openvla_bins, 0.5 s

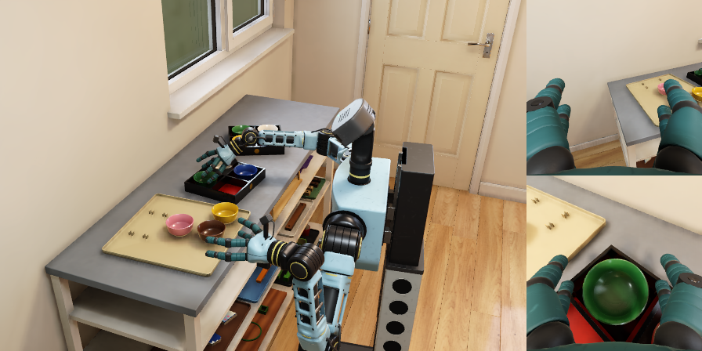R -228 -21 2135, -81 58 9, -25 -48 84, 109, tips 18 -63 131, 19 62 131, -19 63 131, -19 -62 131. L -89 152 1357, -84 -20 50, 54 -28 79, 112, tips 19 66 131, 19 -66 131, -19 -66 131, -19 66 131. Base. Camera 1928, 0 -87 -49

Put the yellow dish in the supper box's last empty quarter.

150 140 67 130 112 112 248 128 128 128 128 128 128 128 128 128 128 128 128 128 128 128 128 128 128 255 128 128 128 128 128 128 128 128 128 128 128 128 128 128 128
